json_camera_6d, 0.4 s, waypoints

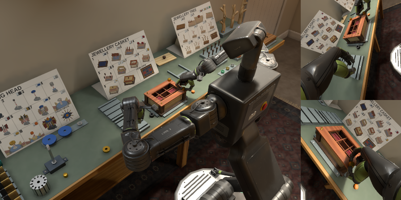R 196 -59 1631, -9 76 64, -91 -32 25, 6, tips 18 32 106, 24 61 108, 7 44 65, -10 41 58, -21 40 52. L -51 96 1392, 2 74 67, -13 66 -74, 13, tips 15 -33 124, 23 -61 125, 6 -61 126, -9 -40 66, -21 -39 59. Base. Camera 1125, -1 -75 -67
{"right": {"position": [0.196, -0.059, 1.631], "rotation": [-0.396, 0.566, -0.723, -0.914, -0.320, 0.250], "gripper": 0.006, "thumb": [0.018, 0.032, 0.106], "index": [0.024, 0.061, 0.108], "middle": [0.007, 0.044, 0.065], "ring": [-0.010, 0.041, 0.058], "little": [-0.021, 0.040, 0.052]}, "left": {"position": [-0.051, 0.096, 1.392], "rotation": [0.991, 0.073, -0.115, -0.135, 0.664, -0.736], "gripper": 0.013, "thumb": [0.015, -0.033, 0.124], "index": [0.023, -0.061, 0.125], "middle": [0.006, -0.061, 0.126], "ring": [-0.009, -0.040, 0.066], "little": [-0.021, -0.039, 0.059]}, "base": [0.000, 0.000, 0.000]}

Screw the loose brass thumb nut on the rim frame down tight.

{"right": {"position": [0.196, -0.058, 1.630], "rotation": [-0.527, 0.512, -0.678, -0.845, -0.402, 0.353], "gripper": 0.000, "thumb": [0.021, 0.047, 0.098], "index": [0.021, 0.045, 0.098], "middle": [0.007, 0.045, 0.063], "ring": [-0.011, 0.042, 0.057], "little": [-0.021, 0.040, 0.052]}, "left": {"position": [-0.051, 0.097, 1.392], "rotation": [0.991, 0.073, -0.115, -0.135, 0.664, -0.736], "gripper": 0.013, "thumb": [0.015, -0.032, 0.124], "index": [0.024, -0.062, 0.126], "middle": [0.006, -0.061, 0.126], "ring": [-0.009, -0.040, 0.066], "little": [-0.021, -0.040, 0.059]}, "base": [0.000, 0.000, 0.001]}
